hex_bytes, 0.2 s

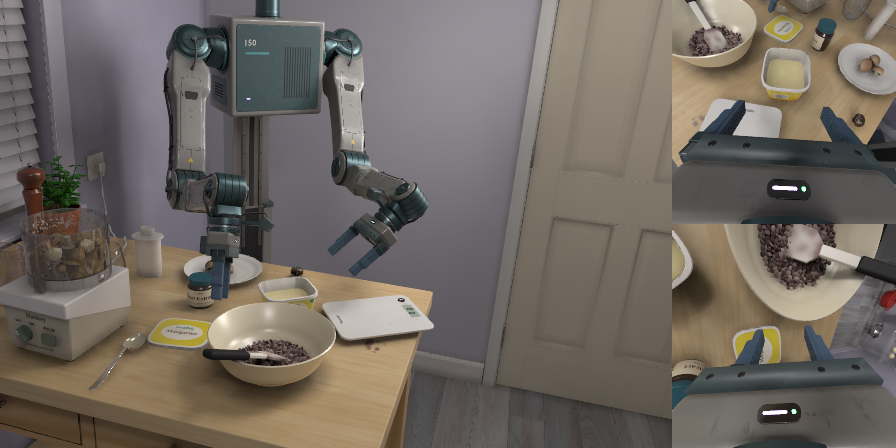R -203 573 1141, -1 91 -41, -4 -41 -91, 58. L 49 567 1332, -72 62 -31, -40 0 91, 110. Camera 691, 2 34 94, 100 -5 0

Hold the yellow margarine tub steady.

6169048EB88C75F40C8087738009467FD892805000
